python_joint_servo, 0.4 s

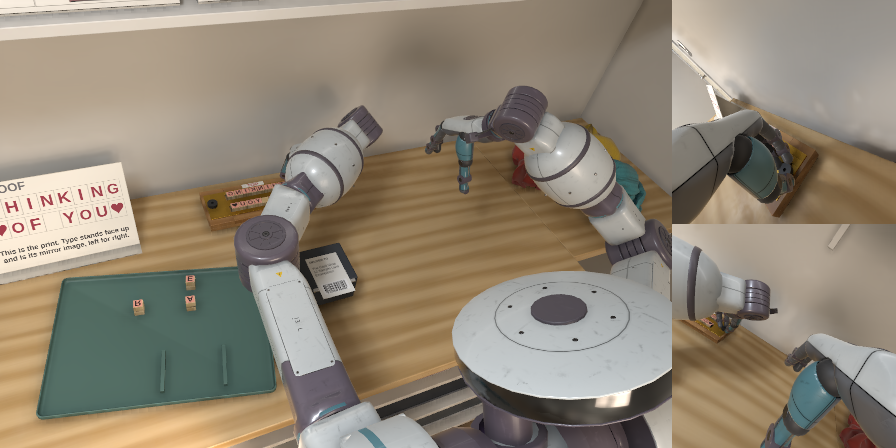R joints 107 55 -40 117 -116 101 -135, 720 -283 245, 0 0 -100, 100 0 0, 119, tips 21 -14 152, 30 130 154, 6 130 155. L joints 123 3 -86 55 49 -106 109, 954 -28 48, 1 2 -100, -46 -89 -3, 16, tips 22 -40 152, 34 -75 154, 9 -76 154. Torso joints 277. Base. Camera -13 418 1018, 60 -35 -72, -39 -91 12
right.servo_j([1.866, 0.965, -0.704, 2.037, -2.028, 1.766, -2.349])
right.gripper.move(0.119)
right.move_thumb(0.021, -0.014, 0.152)
right.move_index(0.030, 0.130, 0.154)
right.move_middle(0.006, 0.130, 0.155)
left.servo_j([2.145, 0.054, -1.492, 0.967, 0.849, -1.852, 1.895])
left.gripper.move(0.016)
left.move_thumb(0.022, -0.040, 0.152)
left.move_index(0.034, -0.075, 0.154)
left.move_middle(0.009, -0.076, 0.154)
torso.move(0.277)
base.move(0.000, 0.000, 0.000)

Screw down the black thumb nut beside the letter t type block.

right.servo_j([1.868, 0.965, -0.704, 2.036, -2.027, 1.767, -2.350])
left.servo_j([2.150, 0.308, -1.513, 1.319, 0.882, -1.387, 1.287])
left.gripper.move(0.001)
left.move_thumb(0.022, -0.044, 0.152)
left.move_index(0.033, -0.071, 0.153)
left.move_middle(0.009, -0.072, 0.153)
torso.move(0.276)
